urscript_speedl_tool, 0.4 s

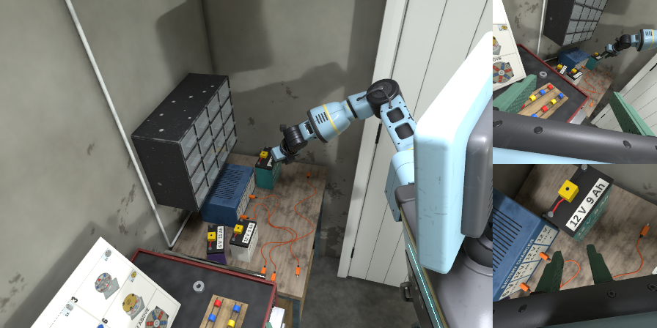R 51 882 1004, -28 87 41, 89 7 45, 36. L -71 664 248, -18 28 94, 97 -12 22, 110. Base. Camera 1077, -6 66 75, 100 9 0

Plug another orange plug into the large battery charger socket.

speedl(in_tool([-0.054, 0.214, 0.103, -0.41, 0.05, 0.54]), a=5) # right
rq_move(172) # right
speedl(in_tool([0.000, 0.000, 0.000, 0.00, 0.00, 0.00]), a=5) # left
rq_move(0) # left
set_base([0.000, 0.000, 0.000])
